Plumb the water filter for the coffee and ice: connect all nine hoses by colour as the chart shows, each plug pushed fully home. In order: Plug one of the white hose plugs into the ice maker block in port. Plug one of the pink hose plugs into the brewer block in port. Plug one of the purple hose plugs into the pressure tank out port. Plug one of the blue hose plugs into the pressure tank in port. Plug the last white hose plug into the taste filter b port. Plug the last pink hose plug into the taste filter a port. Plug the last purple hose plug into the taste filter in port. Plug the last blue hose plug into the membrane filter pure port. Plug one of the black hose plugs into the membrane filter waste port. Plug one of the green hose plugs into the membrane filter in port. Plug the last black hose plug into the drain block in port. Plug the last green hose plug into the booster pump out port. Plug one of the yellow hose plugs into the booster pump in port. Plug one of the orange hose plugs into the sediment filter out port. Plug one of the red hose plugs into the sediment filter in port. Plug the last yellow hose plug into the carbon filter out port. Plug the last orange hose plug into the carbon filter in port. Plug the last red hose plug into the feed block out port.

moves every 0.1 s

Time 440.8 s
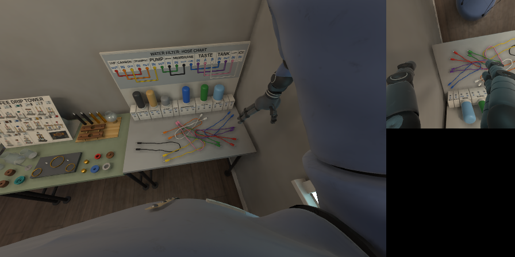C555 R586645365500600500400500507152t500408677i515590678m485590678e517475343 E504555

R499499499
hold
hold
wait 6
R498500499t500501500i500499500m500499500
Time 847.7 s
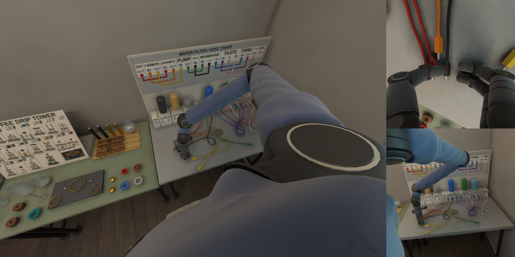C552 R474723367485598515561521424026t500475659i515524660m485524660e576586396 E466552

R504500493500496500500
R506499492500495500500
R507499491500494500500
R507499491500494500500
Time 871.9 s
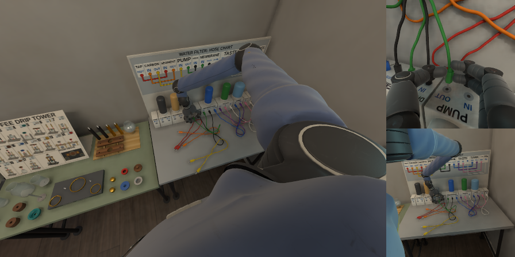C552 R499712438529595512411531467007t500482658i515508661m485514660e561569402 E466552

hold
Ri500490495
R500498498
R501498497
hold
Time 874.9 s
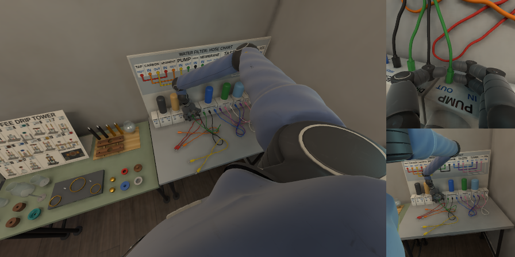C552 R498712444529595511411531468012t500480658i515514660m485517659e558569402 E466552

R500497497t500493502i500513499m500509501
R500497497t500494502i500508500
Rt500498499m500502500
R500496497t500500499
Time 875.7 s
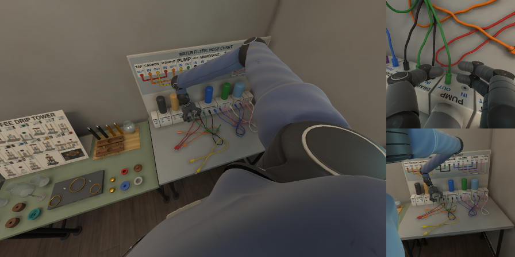C552 R499702432527595514413530462026t500475659i515524660m485524660e564563402 E466552

R512485444498478502500
R509493444497471503500
R506498445497468503500
R504499447497468503500
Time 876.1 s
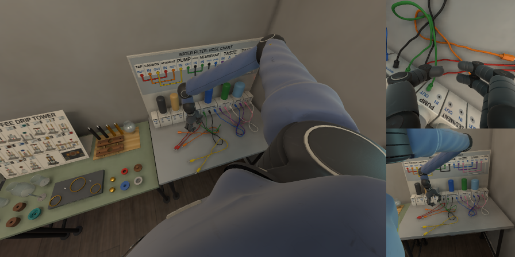C552 R502700412517597520432526431026t500475659i515524660m485524660e580560400 E466552

R503500447496467502500e530500492
R504500448495468502500e525499491
R504500448495468502500
R504500448495467501500
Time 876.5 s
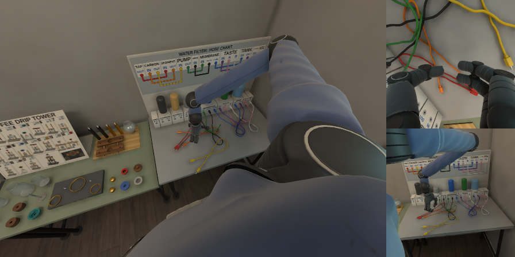C552 R504700386503598519480519404026t500475659i515524660m485524660e590560396 E466552

R504500448495467501500
R504500448495467501500e521504491
R504499449496468500500e515503494
R503499449495467499500e509506495
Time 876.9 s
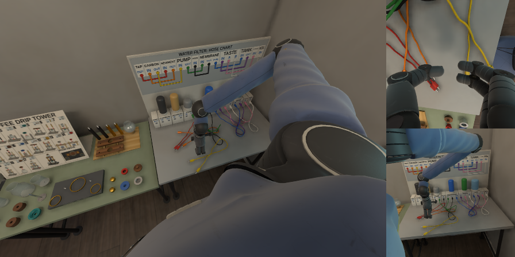C552 R505700363495599512530513406026t500475659i515524660m485524660e596562394 E466552

R502500450495468499500e504506497
R503500449495468498500e504515497
R503502452496468498500e502521496
R503507457496469497500
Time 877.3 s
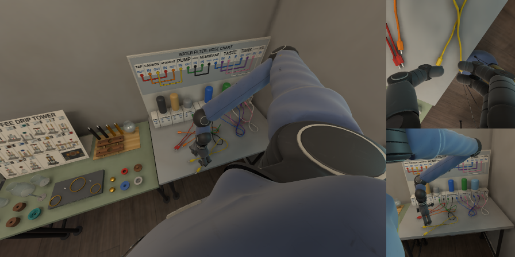C552 R507701342494600503572506431026t500475659i515524660m485524660e595568394 E466552

R502521470497471497500
R500536483497473497500
R500536493498482498500
R501528498499491499500
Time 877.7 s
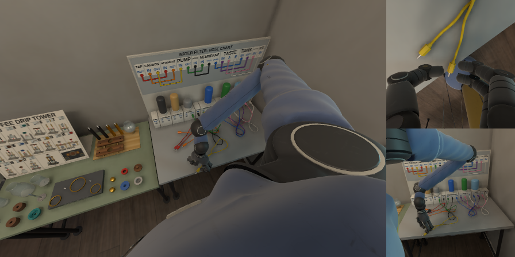C552 R507716335498600498591501459026t500475659i515524660m485524660e587578395 E466552

R501515499499497499500
R500503498500499500500
Re503496500
hold
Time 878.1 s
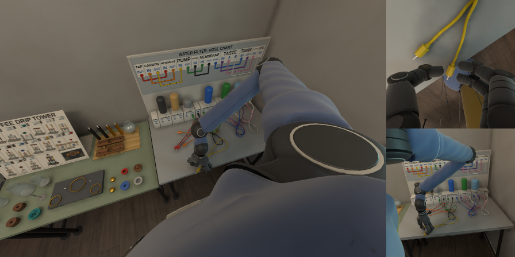C552 R507718335498600498592501461026t500475659i515524660m485524660e586580395 E466552

R499499499
hold
hold
R500500498500501500500
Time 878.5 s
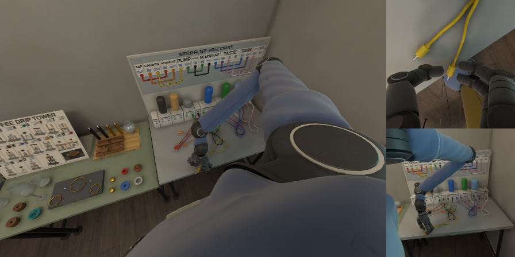C552 R507718335498600498592501461026t500475659i515524660m485524660e586580395 E466552

R501502497500502500500
R501503497500503499500
R501504497500503499500
R500504497500503500500
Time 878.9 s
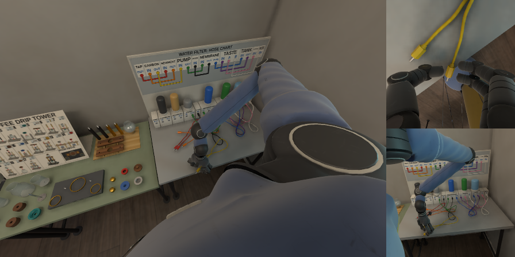C552 R508720335499600498590500457026t500475659i515524660m485524660e585581395 E466552

R500504498
R500504499
R500504499
R500504499
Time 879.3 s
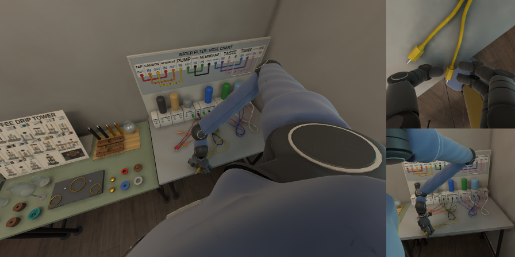C552 R508723335499600498590500456026t500475659i515524660m485524660e586583395 E466552

R500504499
R500504499
R499504499
R499504499
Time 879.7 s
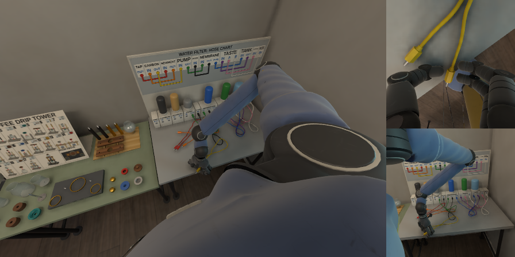C552 R508725335499600498590500456026t500475658i515524659m485524660e585584394 E466552

R500498499
hold
hold
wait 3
R499499498t500503500i500498500m500498500
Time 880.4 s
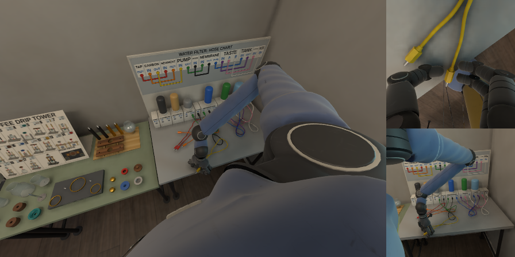C552 R508725335499600498590500456026t500475658i515524660m485524660e586584394 E466552

Rt500505500i500495500m500495500
hold
R500499499t500504500i500496500m500495500
Rt500503500i500495500m500495500
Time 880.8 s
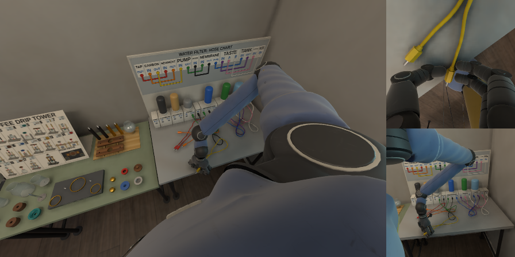C552 R508725334499600498590500456017t500480658i515519660m485519660e586584394 E466552

Rm500495500
Rt500503500i500496500m500495500
R500501499t500498500i500495500m500501500
Rm500501500
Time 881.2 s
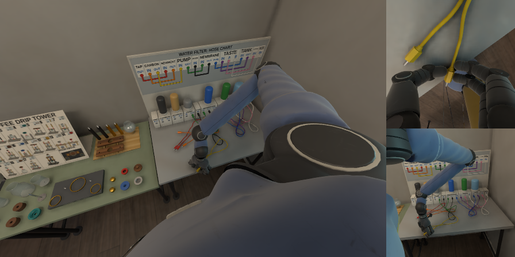C552 R508725335499600498590500456012t500481659i515516660m485515660e586584394 E466552

Ri500495500
R499501499i500495500
hold
R499502499i500496501
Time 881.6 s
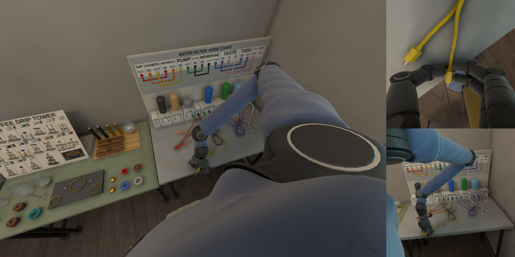C552 R508725335499600498590500456012t500479658i515512659m485516660e586584394 E466552

Ri500496501
R499501499i500496501
Ri500499501
Rt500506498i500497498m500496498
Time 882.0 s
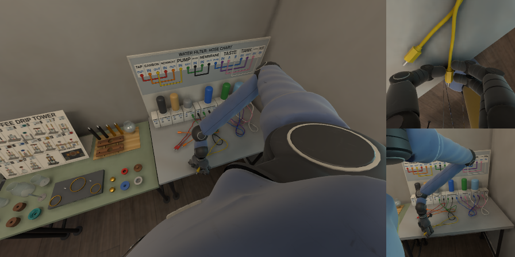C552 R508725335499600498590500456012t500479658i515510660m485516660e585584394 E466552

Rt500511495i500493496m500492496
R499501499t500516492i500489494m500488494
hold
hold
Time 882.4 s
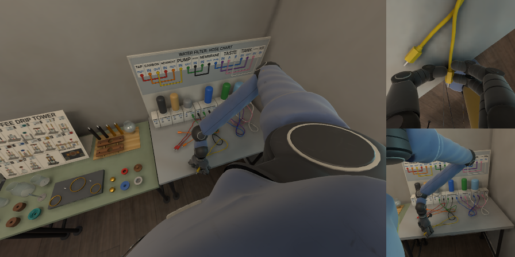C552 R508725335499600498590500456008t500482658i515509659m485515659e586584394 E466552

R499485501500503500500i500489495m500488495
R499469504500508501500
R497457512501517502500
R497451519502525502500e523468498
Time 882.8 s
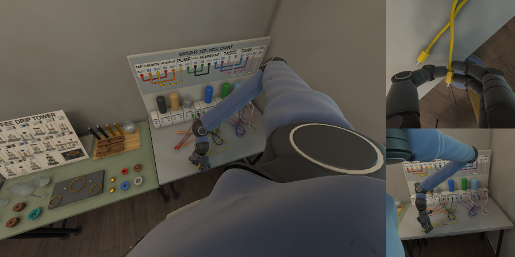C552 R507714338497600499583502444007t500482658i515509660m485515660e591578394 E466552

R495450524503530502500e519466499
R494453525503532502500e517470498
R494455526503533502500t500515492i500488494m500488494e514471498
R494458528504532502500
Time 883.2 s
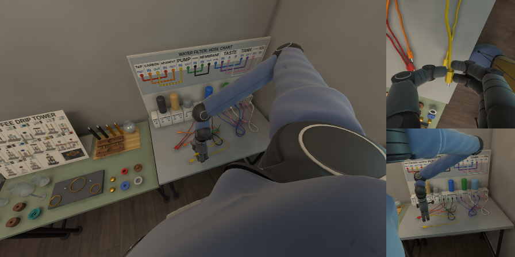C552 R505695348494600504553507415007t500482658i515509660m485514660e598564393 E466552

R493467534505533503500
R492479540506533503500
R491489546505532502500
R490497549504532501500e489493504
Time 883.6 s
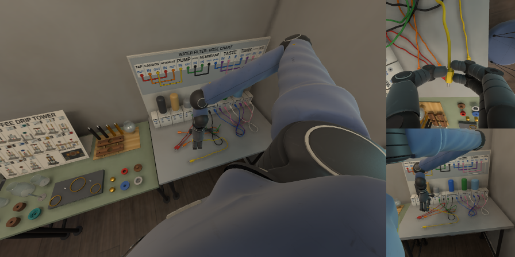C552 R502683365493599515505515401007t500482658i515509660m485515660e599557393 E466552

R489502550503533499500e480494509
R489506549502532497500e473498511
R489513547502532495500e465504513
R490519546502532495500e461507512
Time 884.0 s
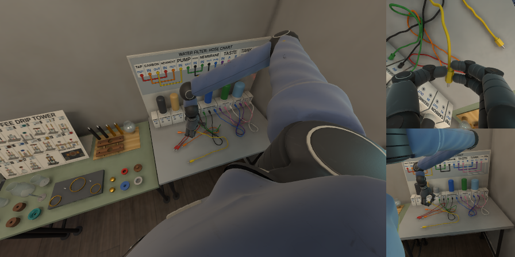C552 R498686388504598518457518412007t500482658i515509660m485515660e587556398 E466552

R491522545502532495500e458502512
R491524546503532496500e456500511
R490524547504531496500e457506509
R489526548503528496500
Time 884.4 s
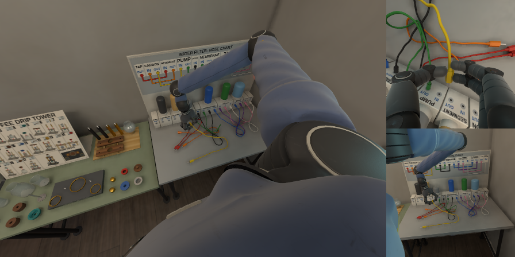C552 R494698412521597514418525449007t500482658i515509660m485515660e568557402 E466552

R487527546502520496500
R486526543502511497500
R489521533502504498500
R492514522502501499500
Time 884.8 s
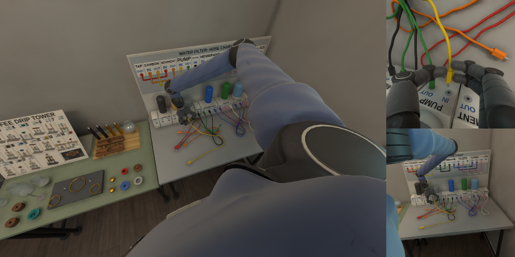C552 R489709430529595509410530467007t500482658i515509660m485515660e552566403 E466552

R496506509
R499500502
Rt500514493i500489494
Rt500511495i500491496m500490496
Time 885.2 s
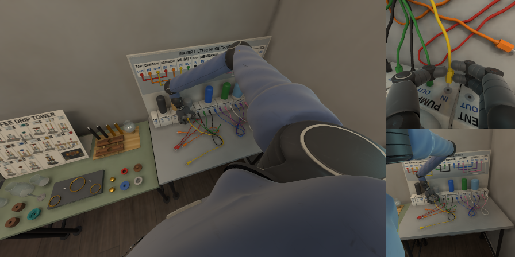C552 R488711434529595511411531468007t500482659i515509660m485515660e550567404 E466552

R500498499501499500500i500491495
R499498501t500511494e495499500
R498498503500498500500
R498497504t500512493i500490495
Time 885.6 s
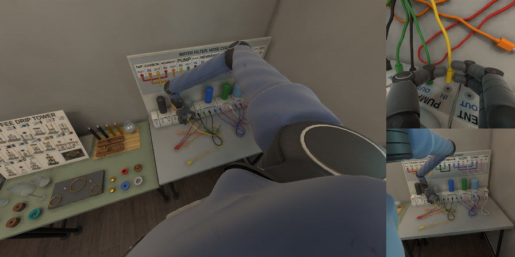C552 R487712434529595511411531467007t500482659i515509660m485514661e549567403 E466552

R499498503500499500500
R498498504
R498498504
R498498503
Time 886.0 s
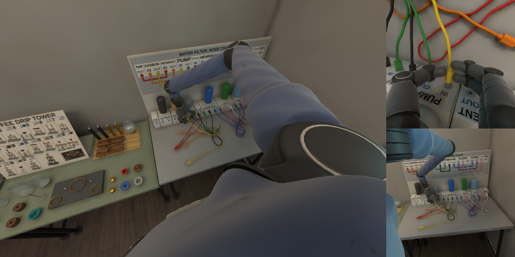C552 R487712437529595512411531465007t500482659i515509661m485514661e548567404 E466552

R497498504
R497498505500501500500t500513492i500489494m500489494
R497498506t500515491i500488493m500488493
R497498506500501500500t500516491i500487493m500486493
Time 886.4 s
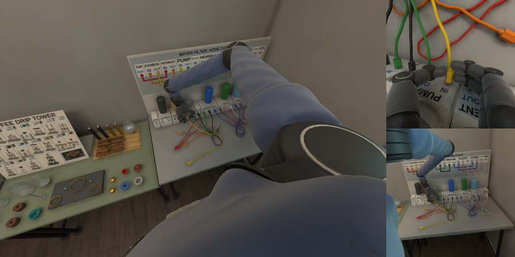C552 R486712439529595511411531466007t500482659i515509661m485514661e547567404 E466552

R497498505501501500500
R497497506502501500500m500487493
R497497508503501501500
R496498509503501501500
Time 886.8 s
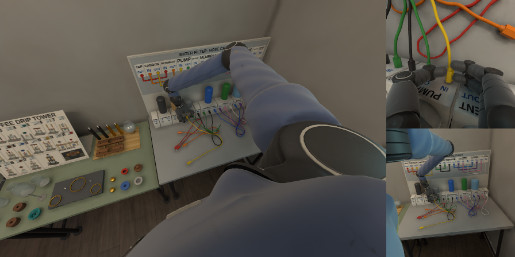C552 R485712440529595512411531467007t500482659i515509661m485514661e546568404 E466552

hold
hold
hold
R497497506
R497498507501501501500
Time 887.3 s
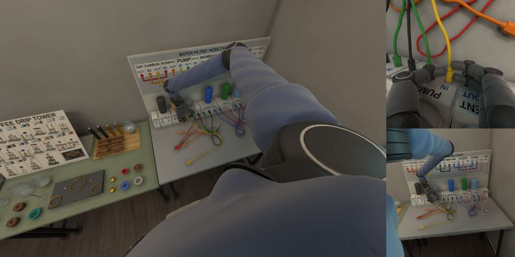C552 R485712441528595514411531468007t500482659i515508661m485514661e546568404 E466552

hold
hold
R499498502i500488493m500487493
R500498497t500509494i500496496m500494496
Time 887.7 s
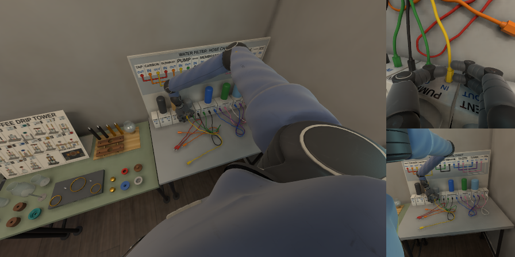C552 R485712442528595514410531469007t500482659i515508661m485514661e547568405 E466552

R500498496t500499498i500508499m500503499
Rt500494499i500512499m500509499
Rt500493500i500514500m500509500
Rt500494500m500508500
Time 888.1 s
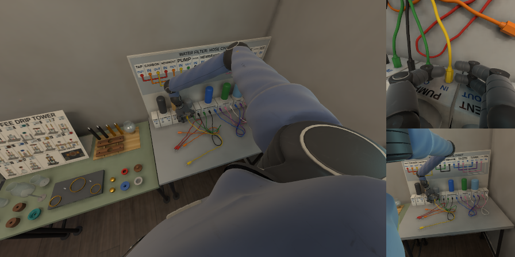C552 R485712440528595514410531469020t500477658i515519660m485521660e548568403 E466552

Rt500497500i500505500m500503500
R500496497t500499500i500501500
R499487491t500501500m500499500
R498477483500499500500e506488501
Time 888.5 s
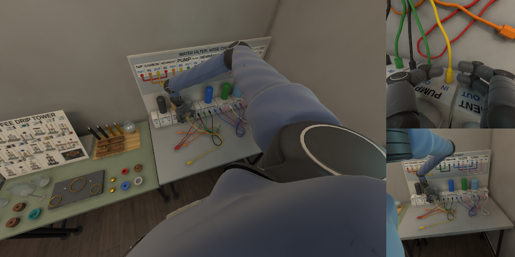C552 R485710438528595514410531469027t500474658i515524660m485524660e549566403 E466552

R502474470500496500500e513484501
R507477461499492501500
R504484465498483503500
R498491474497475504500
